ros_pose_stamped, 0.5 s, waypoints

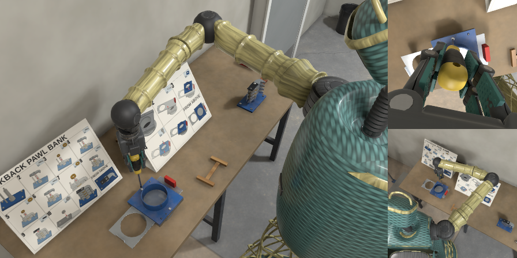R 661 -131 1099, 0 0 -100, -88 -48 0, 31. Base. Camera 377 542 2028, 8 -67 -74, -99 -12 0
pose: {position: {x: 0.6608, y: -0.1315, z: 1.0986}, orientation: {x: -0.861, y: 0.508, z: 0.000, w: 0.000}}
gripper: {position: 0.0309}
base: {forward: 0.0000, left: 0.0000, turn_left: 0.000}

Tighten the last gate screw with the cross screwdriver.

pose: {position: {x: 0.6587, y: -0.1320, z: 1.0996}, orientation: {x: -1.000, y: 0.023, z: 0.000, w: 0.002}}
gripper: {position: 0.0099}
base: {forward: 0.0006, left: 0.0000, turn_left: 0.000}
